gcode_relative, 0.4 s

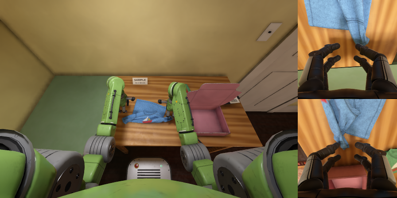R 450 -146 89, 0 0 -100, 99 -11 0, 37, tips 19 -26 146, 18 27 146, -18 26 147, -18 -26 146. L 481 175 97, 0 0 -100, -99 11 0, 37, tips 18 26 146, 18 -26 146, -18 -26 147, -18 26 147. Base. Head 0 57. Camera 102 0 798, 54 0 -84, 0 -100 0

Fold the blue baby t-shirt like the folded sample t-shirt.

T1 G91 G1 X24.5 Y12.4 Z-1.8 A-0.1 B-0.2 C-4.4 S36.5
T2 G91 G1 X43.4 Y-37.1 Z-0.9 A-0.2 B-0.3 C-4.3 S36.4
